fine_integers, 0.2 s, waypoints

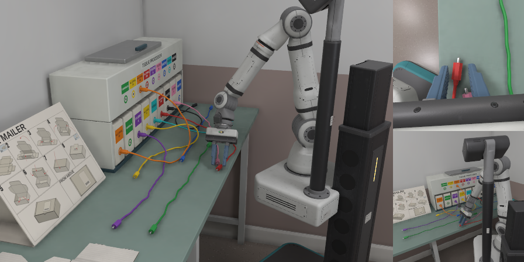R 230 316 27, -26 44 -86, 86 52 0, 29. Base. Camera -762 1444 713, 65 -67 -35, -71 -70 0
23008,31594,2730,-13066,-23142,-3622,2929,0,0,0

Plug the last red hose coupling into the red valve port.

22996,31594,1644,-12942,-23188,-3577,2929,-3,1,0
